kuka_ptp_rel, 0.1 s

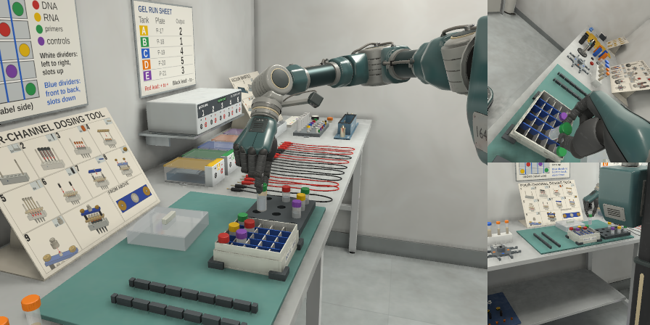R joints 70 78 -77 114 109 -56 -46, 437 -217 150, 2 2 -100, 30 96 2, 8, tips 15 31 124, 16 63 125, 6 45 63, -10 42 57, -22 42 51. Torso joints 696. Camera 420 603 439, 6 -96 -28, -100 -6 -2

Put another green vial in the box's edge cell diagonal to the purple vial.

PTP_REL {A1 -0.21, A2 -3.32, A3 -0.15, A4 -0.02, A5 -2.75, A6 0.98, A7 3.75}
GRIP(0.0)
SET_ring({ring_x -0.1, ring_y 1.1, ring_z -1.1})
